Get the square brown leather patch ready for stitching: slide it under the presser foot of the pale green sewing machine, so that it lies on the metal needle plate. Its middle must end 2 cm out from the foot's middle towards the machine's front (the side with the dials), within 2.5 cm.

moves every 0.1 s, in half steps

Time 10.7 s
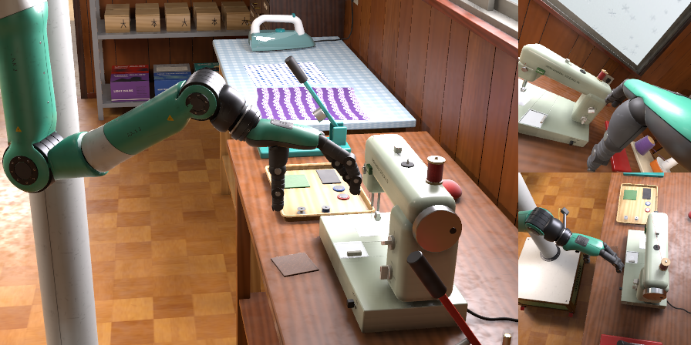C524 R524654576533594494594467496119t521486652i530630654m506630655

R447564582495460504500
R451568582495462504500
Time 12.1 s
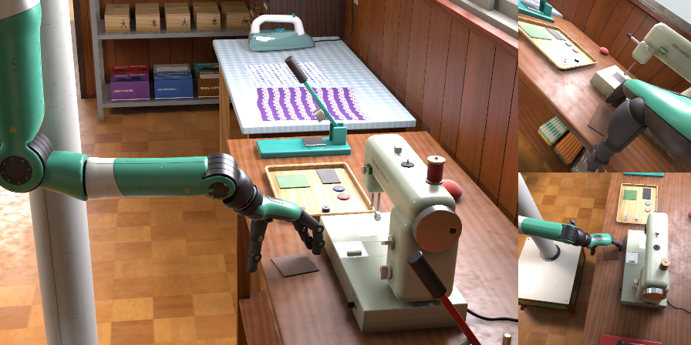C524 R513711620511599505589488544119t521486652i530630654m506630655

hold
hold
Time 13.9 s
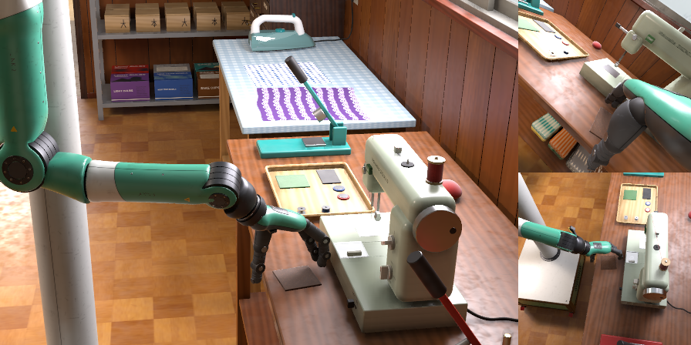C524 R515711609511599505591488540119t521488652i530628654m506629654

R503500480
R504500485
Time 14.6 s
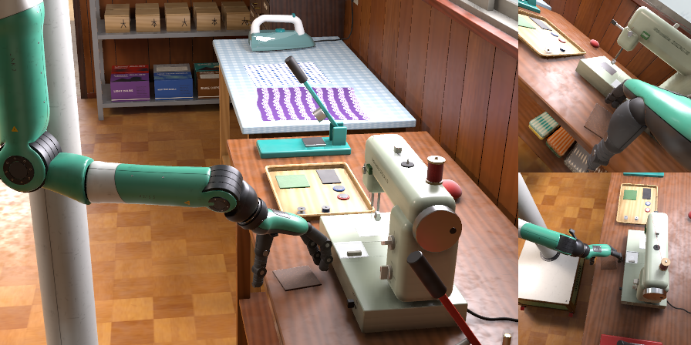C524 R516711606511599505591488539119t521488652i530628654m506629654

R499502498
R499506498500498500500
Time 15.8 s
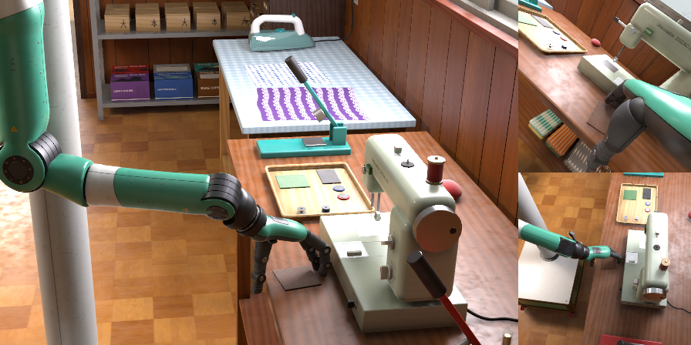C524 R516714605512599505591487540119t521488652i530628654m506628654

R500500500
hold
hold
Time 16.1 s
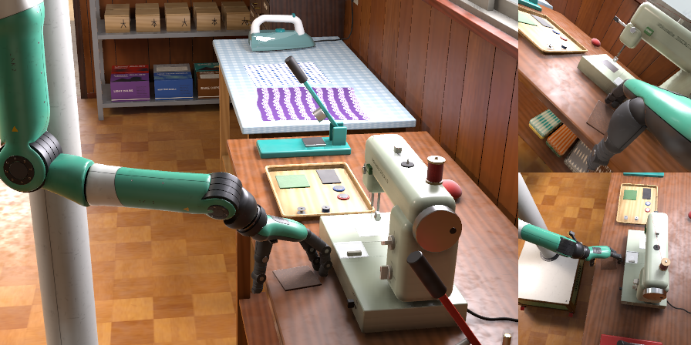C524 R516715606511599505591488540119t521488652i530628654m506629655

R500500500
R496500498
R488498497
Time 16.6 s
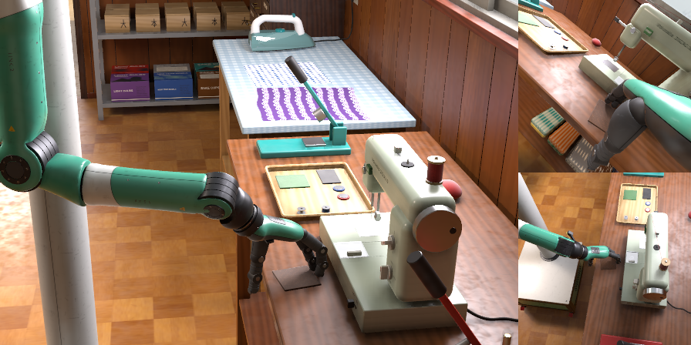C524 R513714605511599505591488540119t521488652i530628654m506629655

R473500490
R471500492
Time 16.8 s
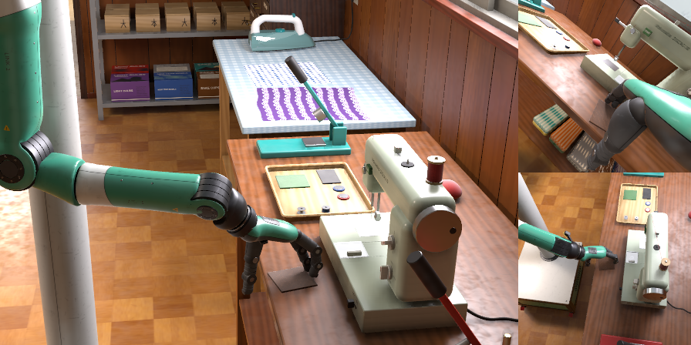C524 R510714604511599505591488540119t521488652i530628654m506628654

R476500491
R480500493
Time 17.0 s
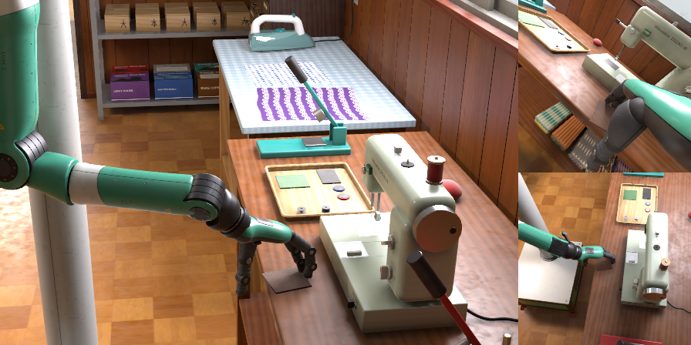C524 R507714603511599505591488540119t521488652i530628654m506628654

R488500497m500500501
R500498500
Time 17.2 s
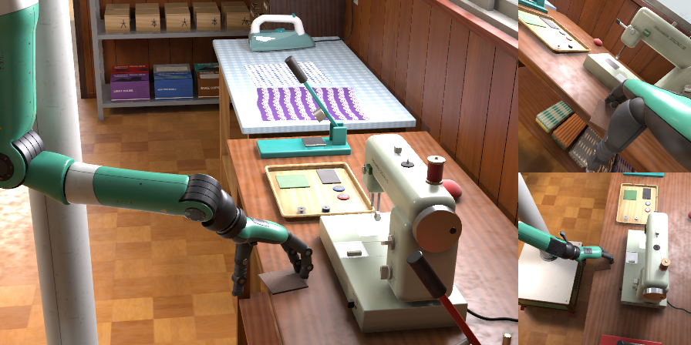C524 R506714602511599505591488540119t521488652i530628654m506629654

hold
R503498500
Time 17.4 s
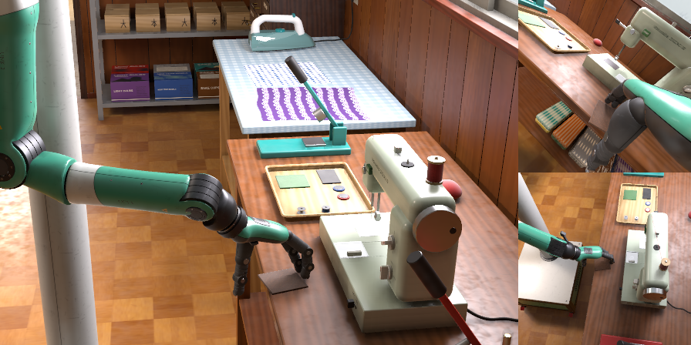C524 R506714602511599505591488540119t521488652i530628654m506629655

hold
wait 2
R501498502t500509501i500491501m500495500
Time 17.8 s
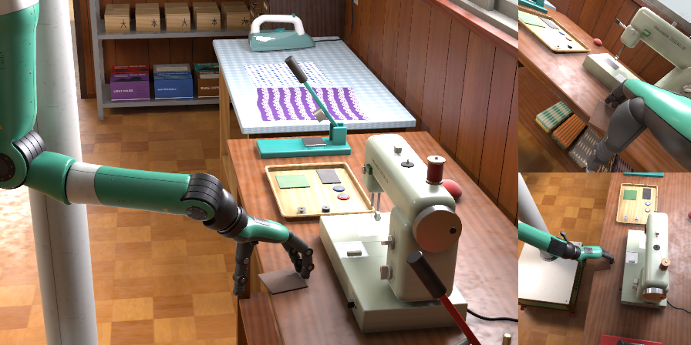C524 R506714602511599505591488540119t521488652i530628654m506629655

R504498502500498500500t500514501i500486501m500490500
R505498504t500514501i500487501m500489500
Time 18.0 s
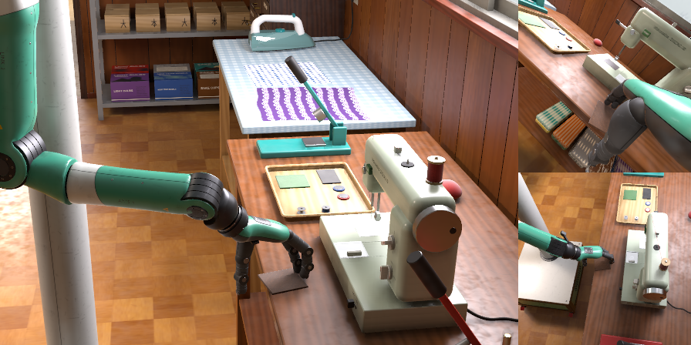C524 R507714603511599505591488540106t522496653i530620655m506624655

R505500504t500511500i500489500m500489500
R506500501500498500500t500511500i500489500m500488500
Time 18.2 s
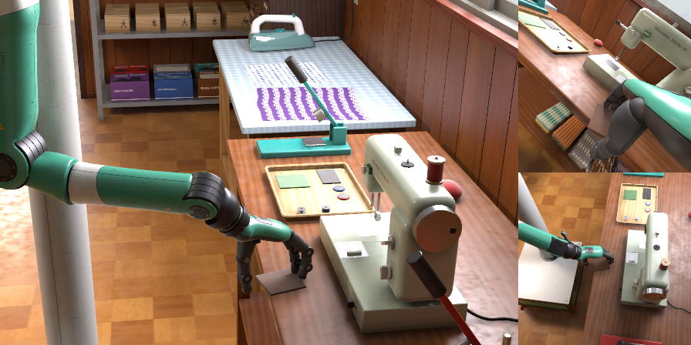C524 R507713603511599505591488541092t522503654i530613655m506617655

R506500501t500511500i500489500m500488500
R507500502500498500500t500511500i500489500m500488500
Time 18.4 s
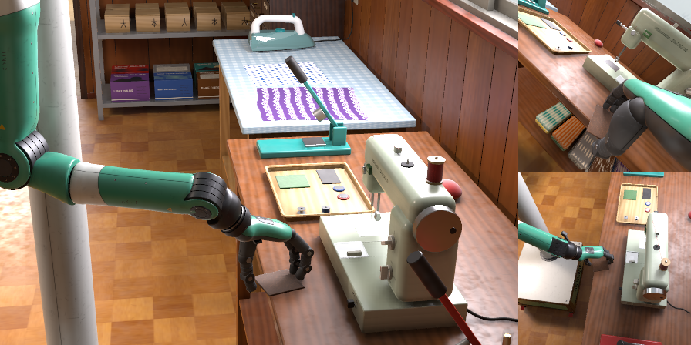C524 R508713603511599505590488541077t522510654i530606655m506609655

R507500502500498500500t500509500i500489500m500488500
R506500501500496500500t500499500i500500499m500501500
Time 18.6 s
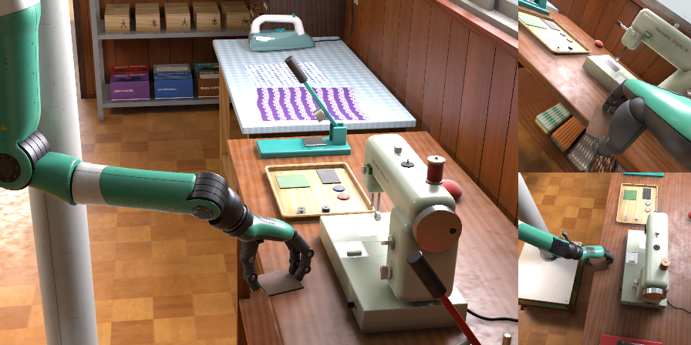C524 R509713603511599505590488542070t522512654i530602655m506603655

R504502502t500504500i500499500m500501500
R505502504501498502500t500508499i500499500m500501499
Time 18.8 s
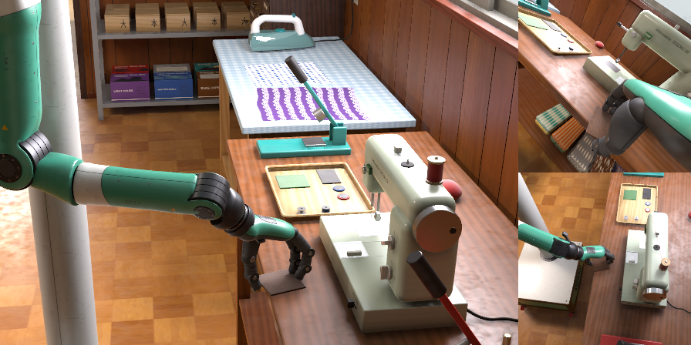C524 R509713603511599505589487543070t522512654i530602654m506604655

R504502502501498502500t500510499i500496500m500498499
R503502500500498500500t500512499i500492499m500494499
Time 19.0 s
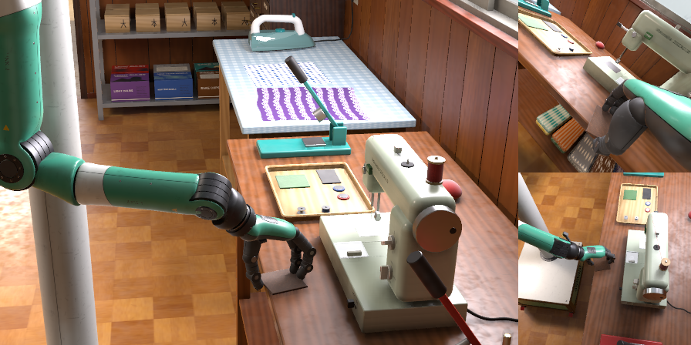C524 R510713604511599506589488544067t522515653i530601655m506605654

R502502499500498500500t500511499i500492499m500493499
hold
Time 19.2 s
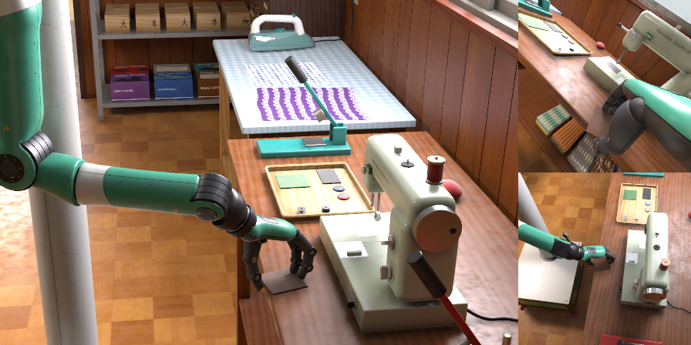C524 R510713604511599506589487544067t522515653i530600654m506604654

R500502500498498501500m500494500
Rt500512499
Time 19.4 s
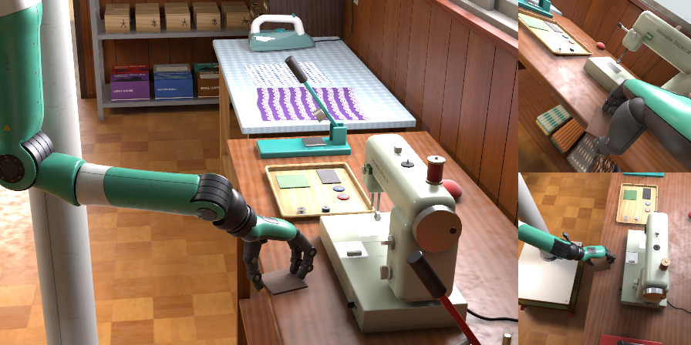C524 R510713604511599506588487545067t522515653i530600654m506604654

hold
R500502500
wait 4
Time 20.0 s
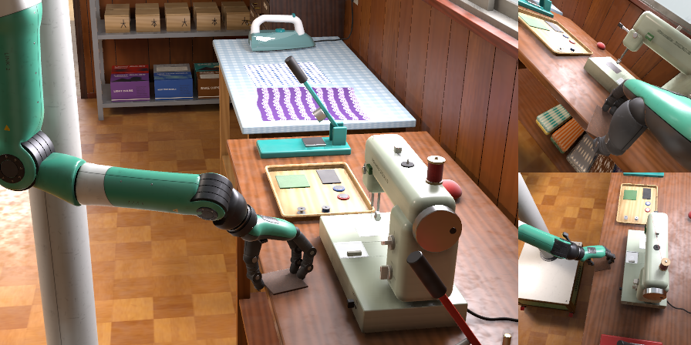C524 R510713604511599505588487545067t522515653i530600654m506604654

R503492500
R510480503
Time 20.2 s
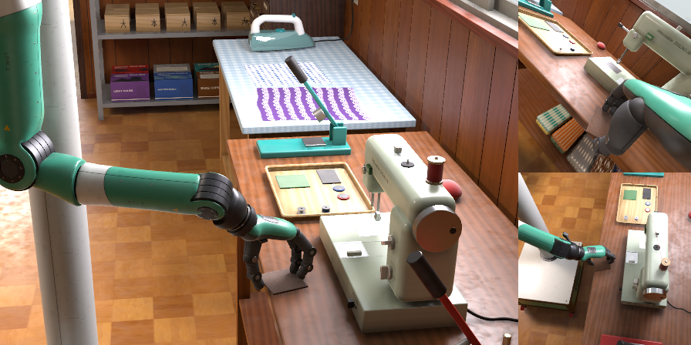C524 R510713604511599505588488545067t522515653i530600654m506604655

R520458513502504499500
R526442525502510496500
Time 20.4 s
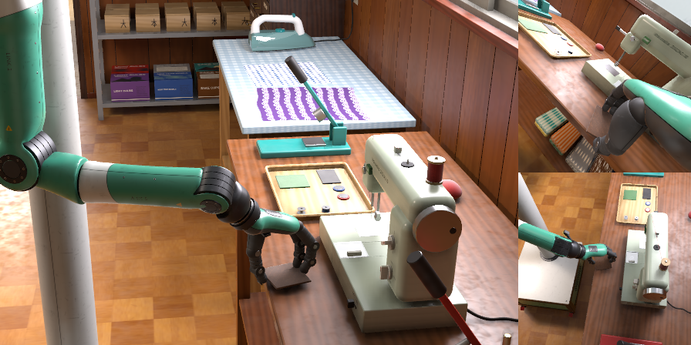C524 R512710604511599506588488545067t522515653i530600654m506604655

R527442540504516495500
R525454554502520493500
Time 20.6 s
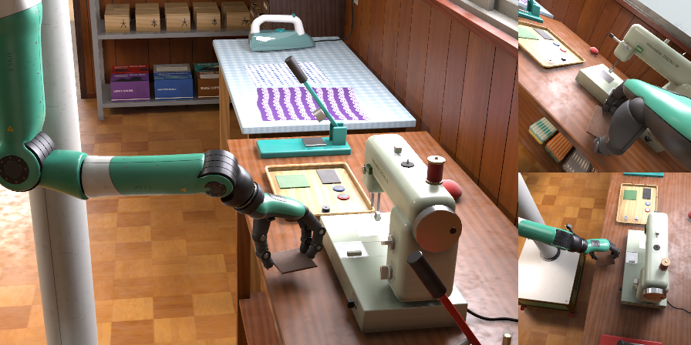C524 R516702609514599506591485539067t522515653i530600654m506604655

R521466564502520493500
R516478571502516493500
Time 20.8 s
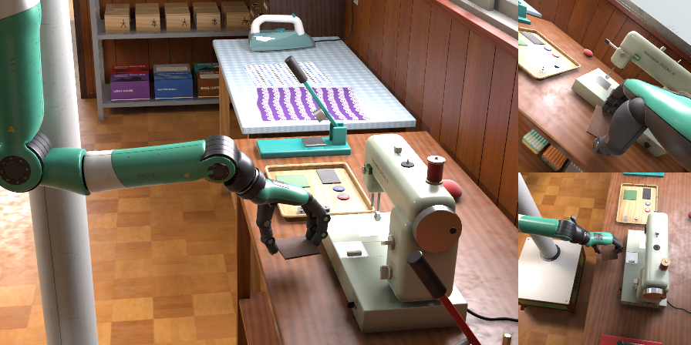C524 R518698616516599505593483531067t522515653i530600654m506604655

R514488575502512493500
R511494574502508496500
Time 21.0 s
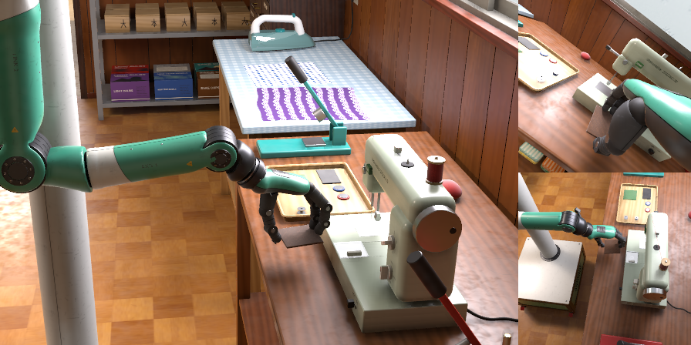C524 R519697623518598505594481527067t522515653i530600654m506604655

R508498564502504499500
R504500549502502499500
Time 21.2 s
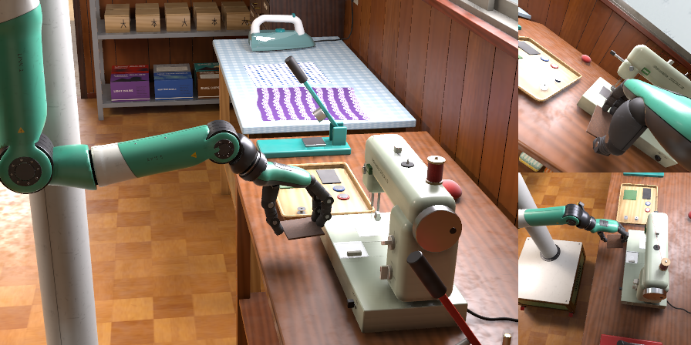C524 R521696632519598504595480524067t522515653i530600654m506604655

R503500528
hold
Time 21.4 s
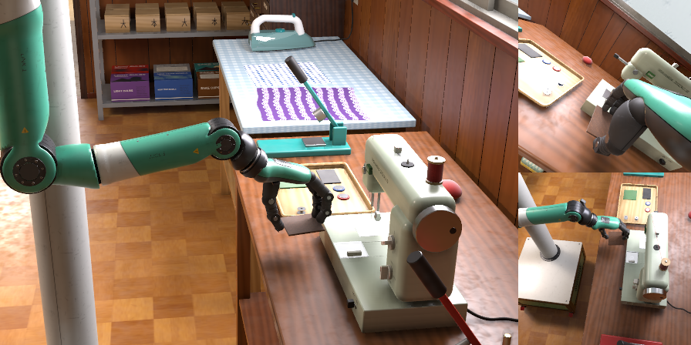C524 R521696636520598504595480524067t522515653i530600654m506604655

hold
hold
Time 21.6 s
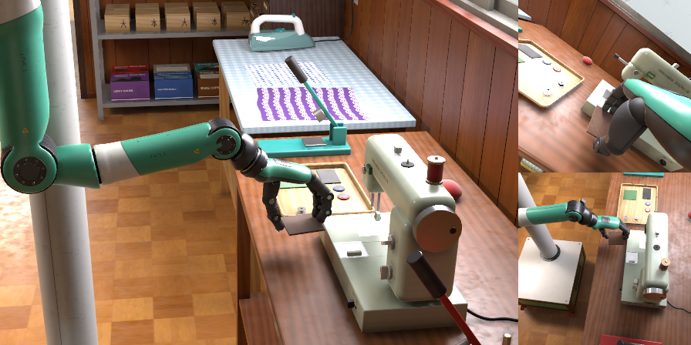C524 R521696636520598505595480524067t522515653i530600654m506604655

R515502504
R532506506501502502500
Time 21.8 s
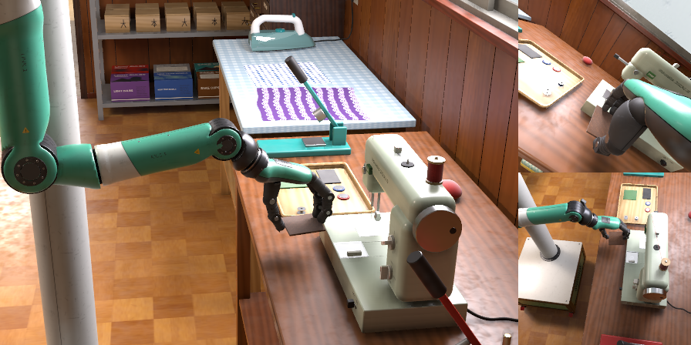C524 R522697636520598505595480524067t522515653i530600654m506604655

R540506507500504503500
R542504509500506503500
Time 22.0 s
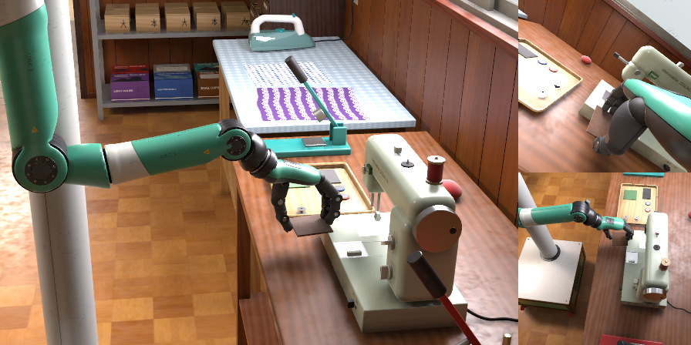C524 R527697637519598505596481522067t522515653i530600654m506604655

R544506509499506506500
R543508508499506506500
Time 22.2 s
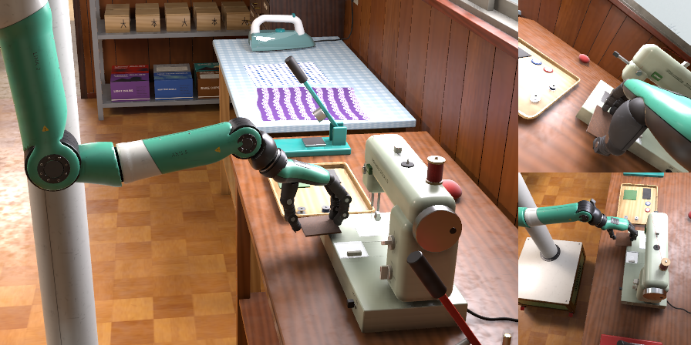C524 R532698638517599504596483520067t522515653i530600654m506604655

R534508505
R522510503500502500500
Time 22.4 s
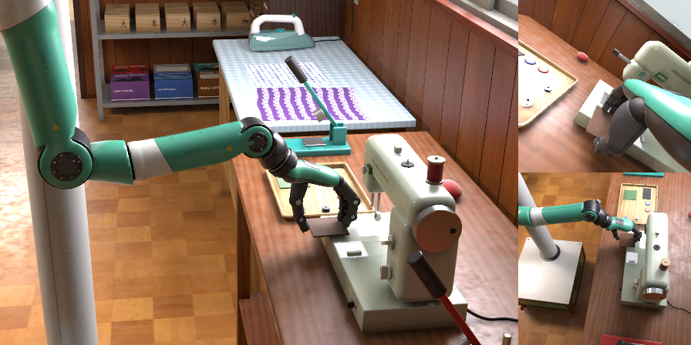C524 R536699639515599504597484519067t522515653i530600654m506604655

R514508502
R507506502
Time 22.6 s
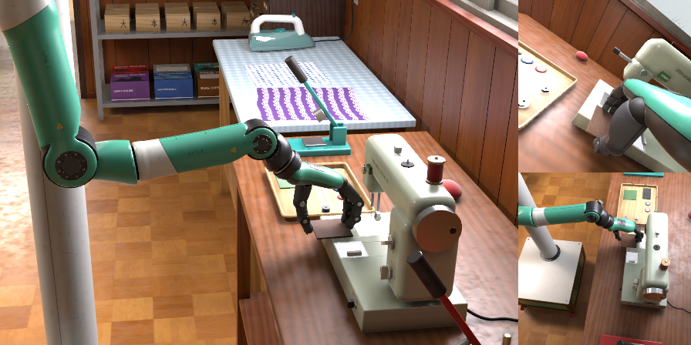C524 R537700639515599504597484518067t522515653i530600654m506604655

R503504500
hold
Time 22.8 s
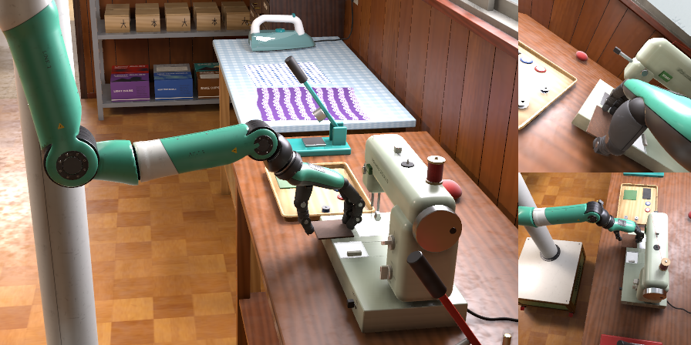C524 R538701639516599504597484518067t522515653i530600654m506604655

R500500500
hold
Rt501509500i500494500m500495499
Rt500503500i500498500m500498500
Rt500499500i500501500m500501500
Rt500499500i500502500m500502500
Rt500498500i500503500m500503500
Rt500497500i500503500m500503500
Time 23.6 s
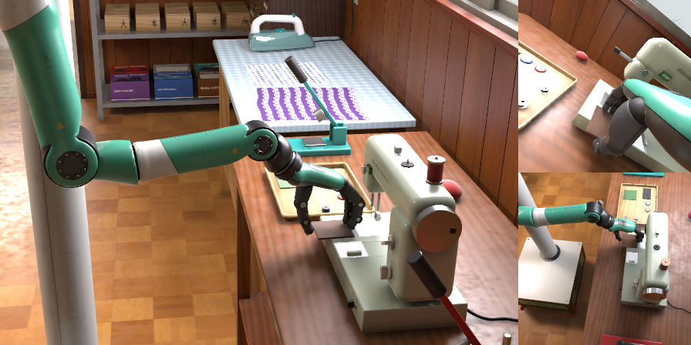C524 R538701639516599504597484518069t522514653i530601654m506605655

Rt500497500i500503500m500503500
Rt500497500i500503500
R500498500m500499500
